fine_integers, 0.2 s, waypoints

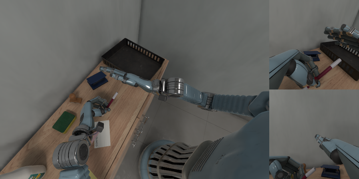R 507 97 981, 6 76 -64, 97 11 22, 54, tips 58 140 61, 29 204 88, 5 218 92, -19 206 88, -44 175 77. L 503 163 924, -24 -69 -69, -97 17 17, 5, tips 16 -77 126, 25 -98 127, 6 -98 127, -11 -97 122, -28 -97 106. Camera 281 226 1448, 35 -37 -86, -66 -75 6
50716,9674,98148,-15555,-19318,-9548,5410,5792,14022,6107,2920,20404,8754,466,21759,9206,-1937,20566,8839,-4433,17488,7740,50267,16304,92414,16003,-17659,4934,452,1644,-7676,12584,2469,-9802,12705,637,-9753,12669,-1119,-9686,12245,-2786,-9666,10606

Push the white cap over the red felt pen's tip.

51947,11265,97338,-16002,-19271,-10288,5373,5793,14068,6047,2920,20404,8654,421,21740,9278,-1954,20599,8779,-4429,17540,7654,50267,16330,92410,16003,-17656,4938,37,1827,-9302,11822,2268,-8702,12405,561,-9270,12500,-1119,-9383,12145,-2777,-9686,10601
